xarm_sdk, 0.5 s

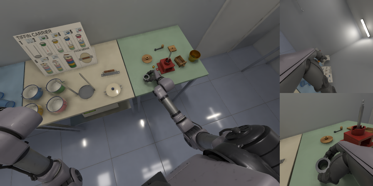R 533 -305 32, 49 49 -72, 64 -76 -8, 50, tips 16 15 125, 23 75 126, 5 85 125, -11 40 66, -27 38 60. L 586 379 483, 97 21 9, 20 -98 9, 96, tips 15 12 123, 26 -105 124, 5 -106 125, -16 -106 122, -40 -102 103. Base. Camera 207 -30 784, 31 -19 -93, -54 -84 0
right.set_servo_cartesian([533.0, -304.9, 32.2, -173.3, -43.7, 35.3])
right.set_gripper_position(440)
right.move_thumb(16.1, 15.2, 125.1)
right.move_index(23.0, 74.7, 126.0)
right.move_middle(5.0, 85.1, 125.5)
right.move_ring(-11.3, 40.2, 65.8)
right.move_little(-27.0, 37.5, 59.6)
left.set_servo_cartesian([586.3, 379.0, 482.7, 44.1, -82.8, 147.7])
left.set_gripper_position(850)
left.move_thumb(15.0, 12.0, 123.1)
left.move_index(25.9, -105.4, 124.4)
left.move_middle(5.0, -106.2, 125.3)
left.move_ring(-16.1, -106.4, 121.7)
left.move_little(-39.7, -102.1, 103.2)
base.move(0.0, 0.0, 0.0)

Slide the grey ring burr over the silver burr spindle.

right.set_servo_cartesian([533.6, -312.1, 76.4, -173.3, -43.7, 32.7])
right.set_gripper_position(311)
right.move_thumb(17.1, 23.0, 124.7)
right.move_index(22.0, 65.8, 124.7)
right.move_middle(5.0, 85.0, 125.5)
right.move_ring(-11.3, 39.5, 66.5)
right.move_little(-27.1, 37.2, 60.0)
left.set_servo_cartesian([586.4, 378.9, 482.8, 44.1, -82.8, 147.7])
base.move(0.1, -0.2, 0.0)
